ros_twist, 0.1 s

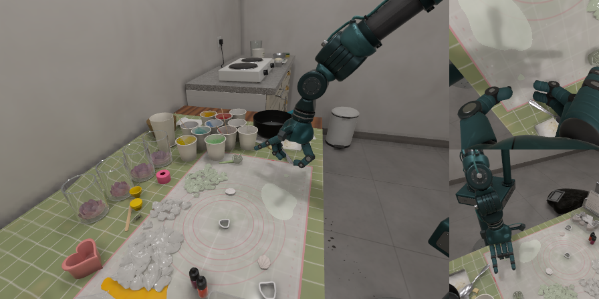R 492 360 63, 6 17 -98, 92 37 12, 33, tips 0 -29 128, 35 103 129, 12 22 131, -12 22 131, -35 103 129. Camera 38 768 468, 79 -33 -52, -41 -91 -5

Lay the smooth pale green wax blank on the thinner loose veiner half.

twist: {linear: {x: 0.006, y: 0.002, z: -0.092}, angular: {x: -0.39, y: 0.09, z: 0.17}}
gripper: {position: 0.031}
thumb: {thumb_x: 0.000, thumb_y: 0.029, thumb_z: -0.012}
index: {index_x: 0.000, index_y: -0.020, index_z: 0.009}
middle: {middle_x: 0.000, middle_y: -0.021, middle_z: 0.000}
ring: {ring_x: 0.000, ring_y: -0.021, ring_z: 0.000}
little: {little_x: 0.000, little_y: -0.013, little_z: 0.005}
